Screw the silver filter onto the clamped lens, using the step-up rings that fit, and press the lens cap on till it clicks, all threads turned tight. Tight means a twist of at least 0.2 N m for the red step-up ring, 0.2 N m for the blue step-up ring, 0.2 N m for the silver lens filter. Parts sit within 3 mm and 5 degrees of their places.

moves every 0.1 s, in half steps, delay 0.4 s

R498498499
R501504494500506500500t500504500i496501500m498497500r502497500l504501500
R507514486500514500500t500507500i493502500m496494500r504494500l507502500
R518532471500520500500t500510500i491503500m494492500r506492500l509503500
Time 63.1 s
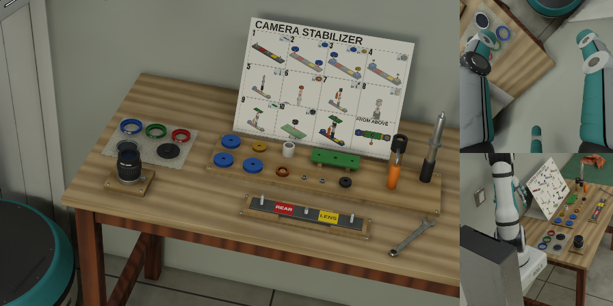C538 R445715700500600500541500591158t500410647i585472647m553573647r447573647l415472647e357606676

R531548458500526500500t500510500i490503500m494492500r506492500l510503500
R538562446500530498500t500509500i490503500m494492500r506492500l510503500
R545570438500530498500t500506500i490504500m494491500r506491500l510504500
R546574435500530498500t500505500i490504500m494491500r506491500l510504500
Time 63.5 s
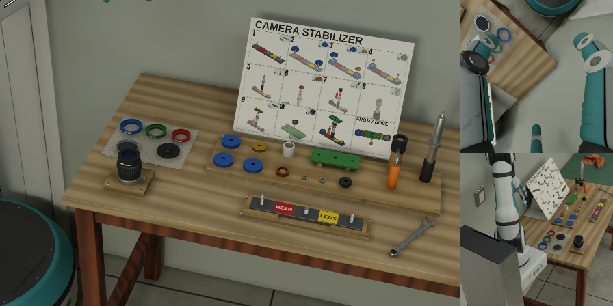C538 R446718698500600500547500588153t500416647i580474647m550568647r450568647l420474647e358606676

R546576435500530498500t500505500i490504500m494491500r506491500l510504500
R544576436500530498500t500507500i490503500m493491500r507491500l510503500
R544576436500528498500t500507500i489503500m493491500r507491500l511503500
R544576436500528498500t500508500i489503500m493491500r507491500l511503500
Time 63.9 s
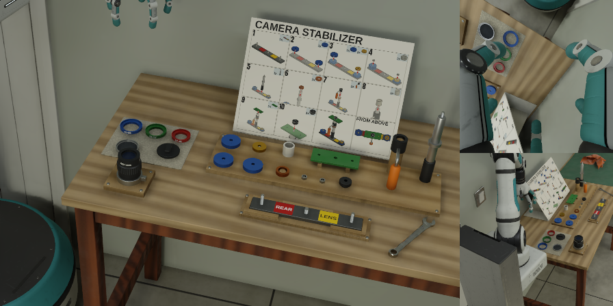C538 R455732686499600500565500576129t500426647i568478647m542558647r458558647l432478647e370610676

R544576436500530498500t500508500i489503500m493491500r507491500l511503500
R544576436500530498500t500509500i489504500m493491500r507491500l511504500
R545576438500530498500t500509500i489504500m493491500r507491500l511504500
R540570443500530498500t500509500i489504500m493490500r507490500l511504500
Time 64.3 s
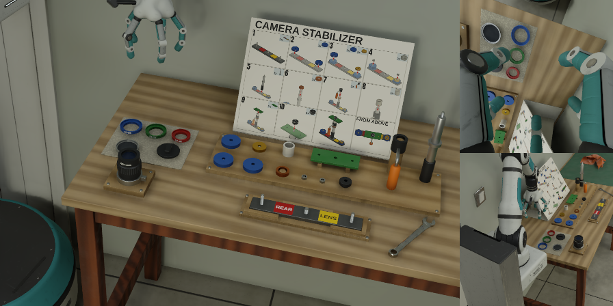C538 R466749673500600500580500560106t500434647i556482647m534547647r466547647l444482647e386618672

R532558453500530498500t500510500i494502500m497495500r503495500l506502500
R521540468500526498500t500510500i494502500m497495500r503495500l506502500
R510524483500520498500t500511500
R502512493500512498500t500506500
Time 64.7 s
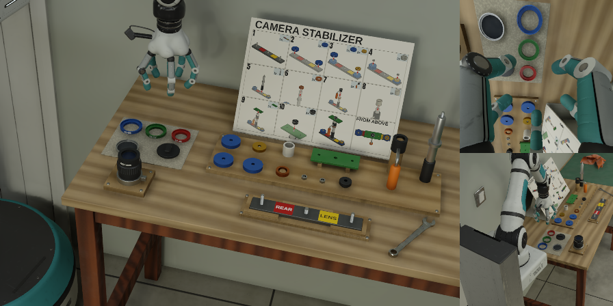C538 R476765660500600500591500541081t500445647i543486647m526537647r474537647l457486647e401630666

Rt500506500
R498498499500500500500t500503499i496501499m497496499r503496499l504501499
Rt500503500i500500499m500500499r501500500l500500499
R498498499i501500500l499500500
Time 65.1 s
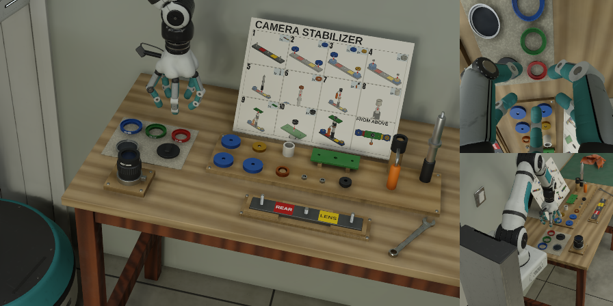C538 R480774654500600500597500524064t500458647i536488647m523531647r477531647l464488647e407639662

R500506498500516500500t500501500r499501500
R501520498500540500500
R504540499500564500500
R506560499500580500500
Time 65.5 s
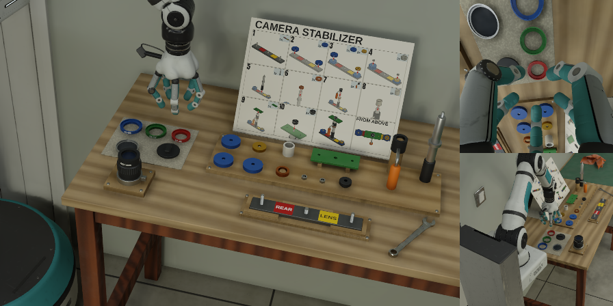C538 R480774654500600500597500524058t500462647i534489646m521529646r479529647l466489646e408639662

R506564499500588500500
R503558497500592498500
R501542498500580498500
R500526500500562498500
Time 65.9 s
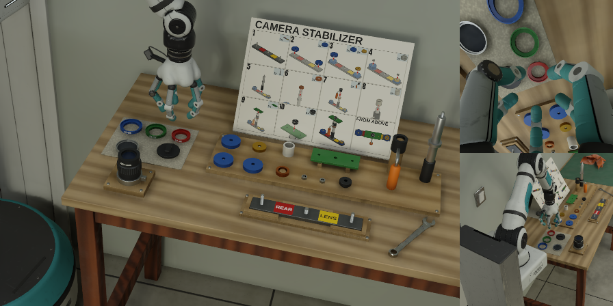C538 R481780654500600500599500489059t500463647i536489647m522531646r478530647l464489647e410643662

R500510500500538500500
R498502499500516500500
hold
hold
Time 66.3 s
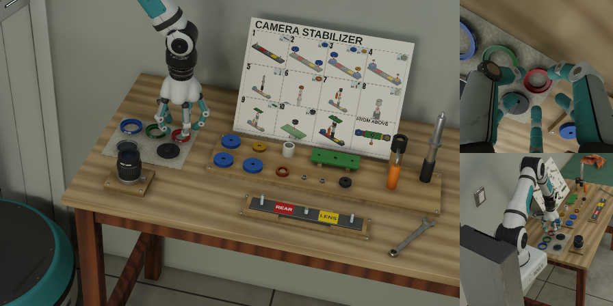C538 R483792653500600500575500434059t500463647i536489647m522531646r478530647l464489647e415652661

hold
hold
hold
R496496499
hold
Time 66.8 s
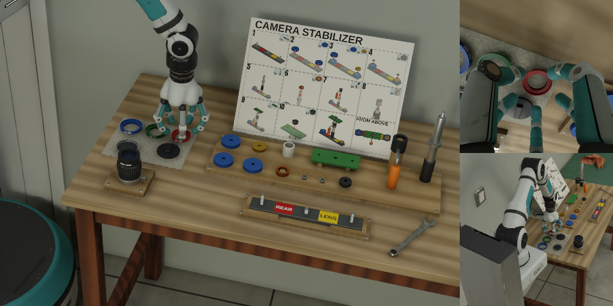C538 R483793653500600500567500425059t500463647i536489647m522531646r478530647l464489647e416653661

R496496499
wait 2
R500508500
R502516501
R500518502501500498500
R498516500
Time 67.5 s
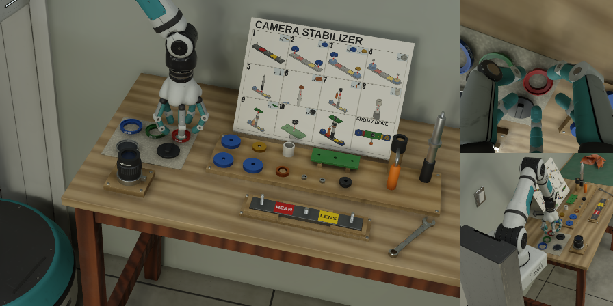C538 R482793653500600500567500425059t500463647i536489647m522531646r478530647l464489647e416653661

R498514499
R500512498500500500500
R500510498
R498510500
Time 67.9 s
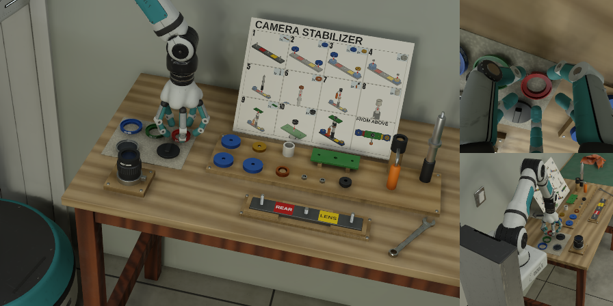C538 R483796654500600500567500426059t500463647i536489647m522531646r478530647l464489647e417655661

R496506501
Rr500501500
hold
hold
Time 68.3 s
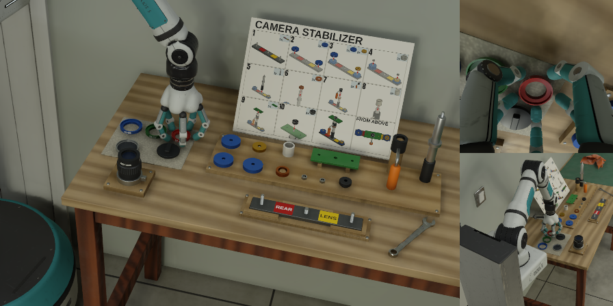C538 R483799653500600500567500426059t500463647i536489647m522531646r478530647l464489647e418657661

R496502499t500503500i497501500m499498500r502498500l503501500
R496500499t500505500i495501500m497495500r504495500l507502500
Rt500505500m495493501r506492500l510503500
Rt500505500i495501500m496496501r503496500l505501500
Rt500505500i495501500m497497500r503496500l505501500
R496500501t500501500i499500500m499499500r501499500l501500500
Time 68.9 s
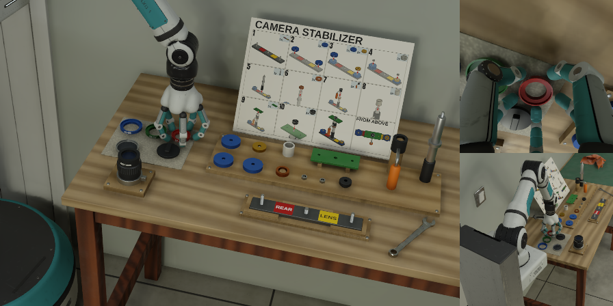C538 R483799653500600500567500426057t500464647i535489647m522530646r479530646l465489647e418657661

R496498501t500503499i495502498m496495498r504495498l506502498
R496490501t500506497i491503496m493490496r507491496l510503496
R495476497500496500500t500509496i488504495m492488494r508488494l513504494
R488464486500470500500r508489494
R481460474500442500500
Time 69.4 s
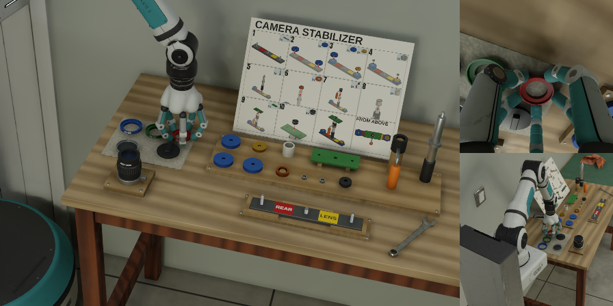C538 R483799653500600500567500426047t500469647i531490647m519526647r482525647l471491647e418657661

R474460461500422500500m492490495r507490495
R471460456500412500500i489505495r507491495l511504496
R468464452500406500500
R468466450500406500500
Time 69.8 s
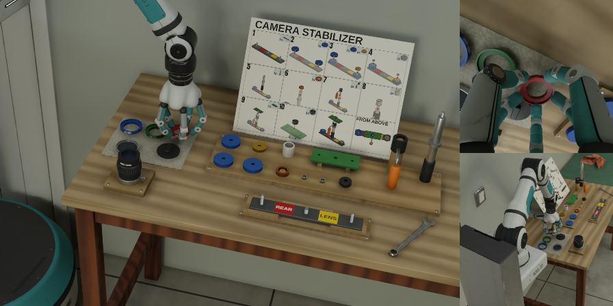C538 R482794652500600500577500436044t500469646i530490646m518524647r483523646l472491646e416654661

R465468449498406500500
R466470451498406500500
R466470451500406500500
R465470449500406500500
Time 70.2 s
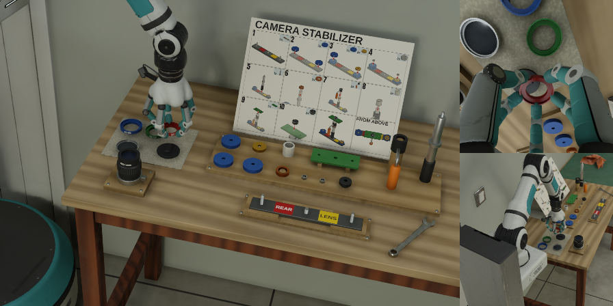C538 R476786642500600501600500496044t500469646i530490646m518525647r483523646l472491646e411646656

R465472449498406500500
R465474449498406500500
R465474447500406500500m494489495r507490495
R467474446500406500500
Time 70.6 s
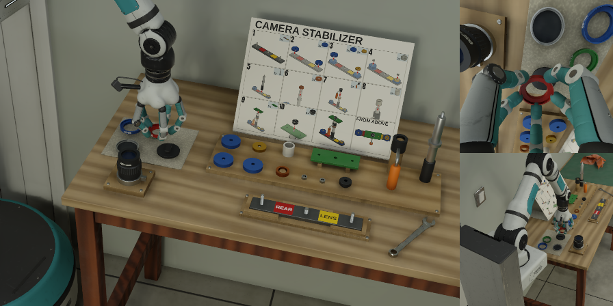C538 R469780632501600501579499561044t500470646i529490646m518525647r483523646l472491646e406640651

R465478447498406500500
R465482449498404500500
R468486454500404500500
R475492463500406500500
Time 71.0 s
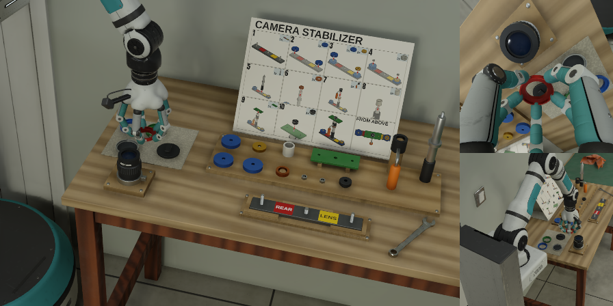C538 R462774620501600501522499598044t500469646i529490646m518524647r483523646l472491646e400635646

R482500476498420500500
R489504488498440500500
R495504497500466500500
R498500499
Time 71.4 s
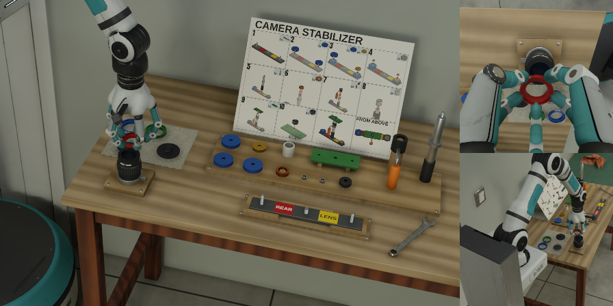C538 R456771610500600501453500588044t500469646i529490646m518524647r483523646l472491646e395632641

hold
hold
R497510503
R497522503
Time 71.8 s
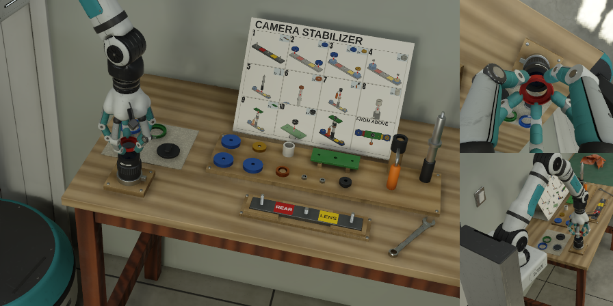C538 R454772608500600500424500565044t500469646i529490646m518524647r483523646l472491646e395632640

R497526503
R498522500m492490495l512504495
R498516500
R498512500500506498500
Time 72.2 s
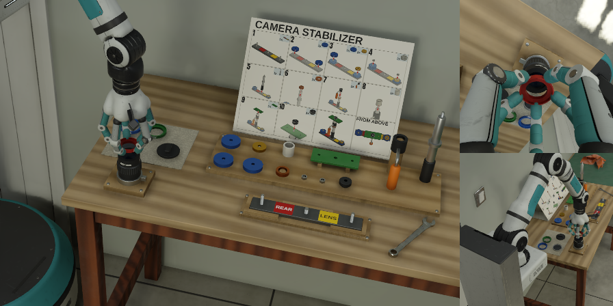C538 R454774608500600500424500565044t500469646i529490646m518524647r483523646l472491646e395633639

R498506500500544498500
R496502499500584500500
R496502499500604500500
R496502501500608500500
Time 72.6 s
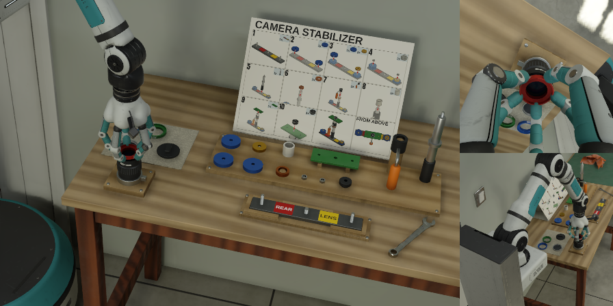C538 R454778608500600500425500566044t500469646i529490646m518524647r483523646l472491646e397636638

R496502501502608500500
R496502501502608500500
R496502501500608500500
R496502501500608500500
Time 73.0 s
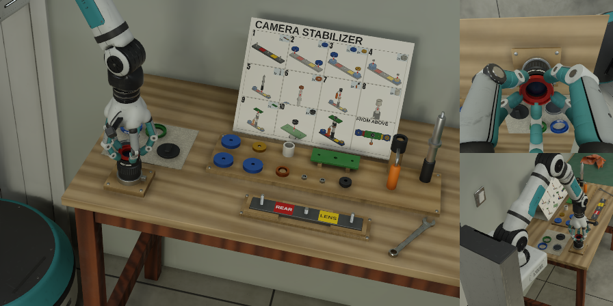C538 R454779608501600500475501597044t500469646i529490646m518524646r483523646l472491646e397636638

R496500501502610500500
R494500501502610500500
R494502501502608500500
R496502501502608500500
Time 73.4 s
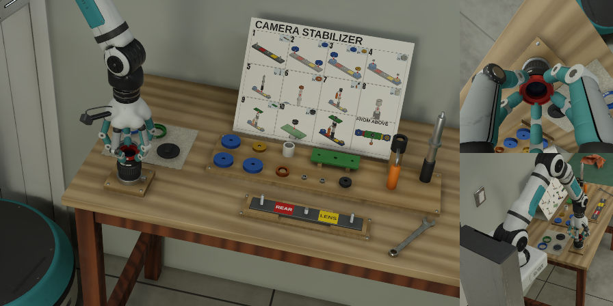C538 R454779608501600499551500586044t500469646i529490646m518524646r483523646l472491646e398636638

R497500503502608501500i490506496m494489495l512503495
R497500503502608501500
R497502503500608500500
R497500503500610500500
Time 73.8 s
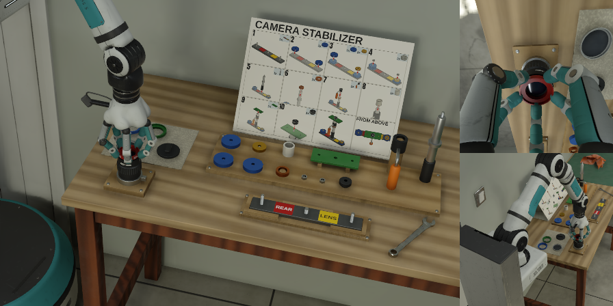C538 R454779608501600500597499524044t500470646i529490646m518524646r483523646l472491646e397636638

R497500503502610500500
R497502503502608500500
R497500503500608500500
R499500502500608500500
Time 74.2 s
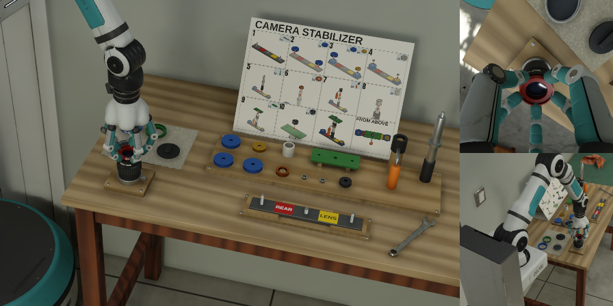C538 R454779608500600499585499447044t500470646i529491646m518524646r482523646l472491646e398636638

R499500502502608500500i490504496m492490495
R499500502502608500500
R499500502500608500500
R499500502500608500500
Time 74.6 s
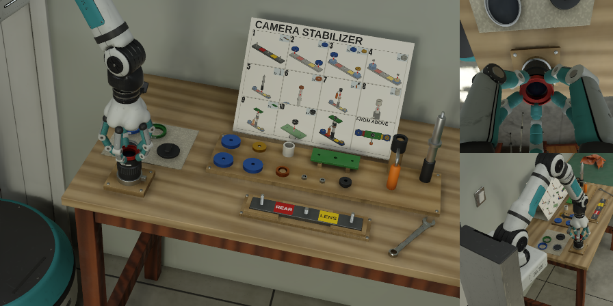C538 R454779608500600500522500402044t500470646i529491646m518524646r483524646l472491646e398636638

R499500502500610498500
R498500500500610498500
R498500500502608500500t500507498i491504497m493490496r507491496l510503496
R498500500502608500500t500503499i496502499m497495498r503496498l505501498
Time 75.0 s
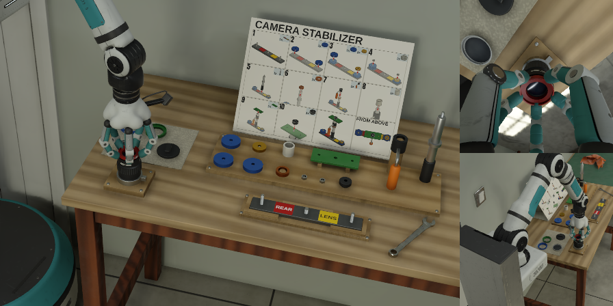C538 R454779608500600500446500416044t500470646i529491646m518525646r483524646l472491646e398636638

R498500500500606500500t500500499i500501500m500501500r499500500l499500500
R498500500500580500500t500499500i501500500
R498500500500538500500m500501500r499501500
Rt500499500m500501500l499499500
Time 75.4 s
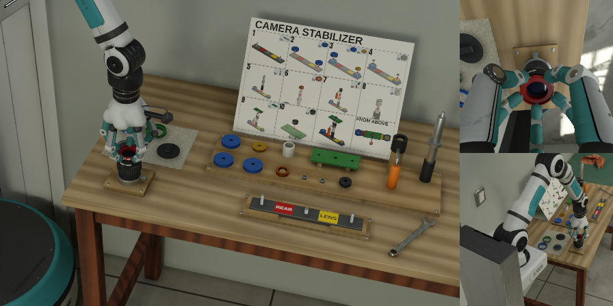C538 R454779608500600500402500481044t500470646i530490646m518525647r483524646l472491646e398636638

Rt500498500i501500500m501502500r499502500l498499500
Rt500496500i504499500m502503500r498503500l496498500
Rt500497500i504499499l497499500
Rm502502500r498503500l497499500
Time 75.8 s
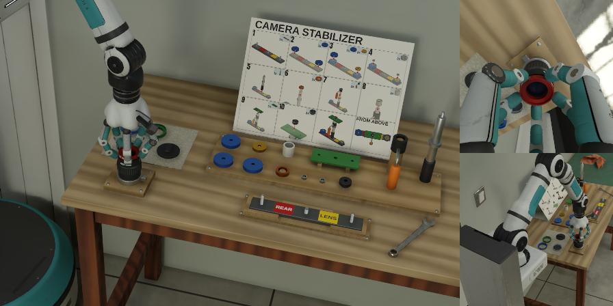C538 R454779608500600500404500527048t500468646i532489647m519526647r482525646l471491646e398636638

R498498499500490500500i501500500l498499500
R498498499500474500500i500500501
R500498498500448500500t500499500r499501500
R500498498500418500500
R498498499500398500500
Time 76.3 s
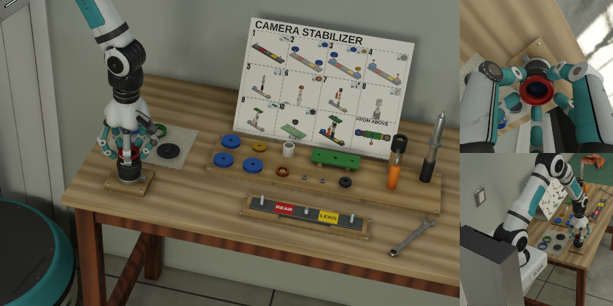C538 R454779608500600500404500526055t500464646i535489646m521529647r480528646l467490646e398636638

R498498499500394498500
R498498499500394498500
R498498500500392500500
R498500500500392500500
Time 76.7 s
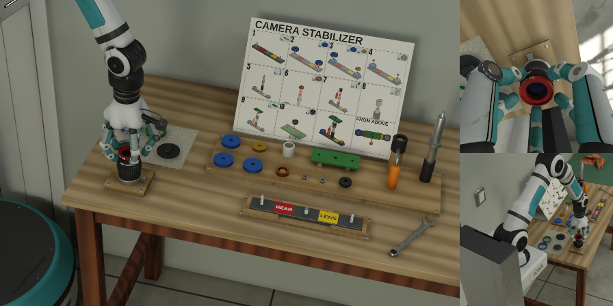C538 R454779608500600500401500489057t500464646i535489647m521530647r479529646l466489646e398636638

R498500500500392500500
R496498499500394500500
R498498499500394500500
R498498499500392500500
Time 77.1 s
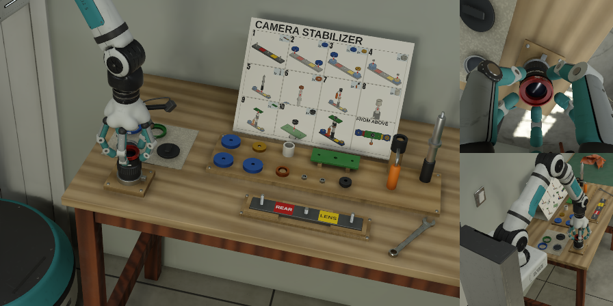C538 R454779608500600500438500422057t500463646i535489647m521530647r479529646l466489646e398636638

R498498500498392500500
R498498500498394500500
R498498500500394500500
R498498499500392500500
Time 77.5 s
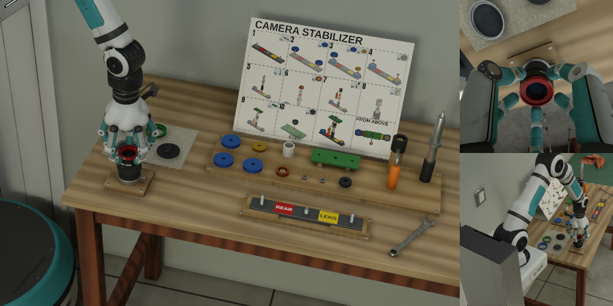C538 R454779608501600500512500401057t500463646i535489647m521530647r479529646l466489646e398636638

R498498499500392500500
R498498500500392500500
R498498500500394500500
R498498500500394500500
